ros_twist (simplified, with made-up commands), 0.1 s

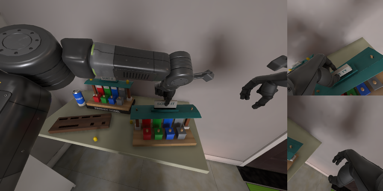R 428 -416 262, 0 0 -100, 98 -17 0, 41, tips 15 19 125, 24 75 125, 6 75 125, -10 40 66, -22 39 60. L 472 -95 215, 0 0 -100, -100 -5 0, 1, tips 15 -35 124, 16 -57 125, 7 -45 63, -10 -43 56, -22 -42 51. Base. Camera 119 -1 501, 82 2 -58, 3 -100 0

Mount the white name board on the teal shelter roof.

right_twist: {linear: {x: 0.000, y: 0.000, z: 0.000}, angular: {x: 0.00, y: 0.00, z: 0.00}}
right_gripper: {position: 0.041}
right_thumb: {thumb_x: 0.000, thumb_y: 0.000, thumb_z: 0.000}
right_index: {index_x: 0.000, index_y: 0.000, index_z: 0.000}
right_middle: {middle_x: 0.000, middle_y: 0.000, middle_z: 0.000}
right_ring: {ring_x: 0.000, ring_y: 0.000, ring_z: 0.000}
right_little: {little_x: 0.000, little_y: 0.000, little_z: 0.000}
left_twist: {linear: {x: 0.001, y: -0.001, z: -0.020}, angular: {x: 0.01, y: -0.09, z: 0.17}}
left_gripper: {position: 0.000}
left_thumb: {thumb_x: 0.000, thumb_y: 0.000, thumb_z: 0.000}
left_index: {index_x: 0.000, index_y: 0.000, index_z: 0.000}
left_middle: {middle_x: 0.000, middle_y: 0.000, middle_z: 0.000}
left_ring: {ring_x: 0.000, ring_y: 0.000, ring_z: 0.000}
left_little: {little_x: 0.000, little_y: 0.000, little_z: 0.000}
cmd_vel: {linear: {x: 0.000, y: 0.000}, angular: {z: 0.00}}
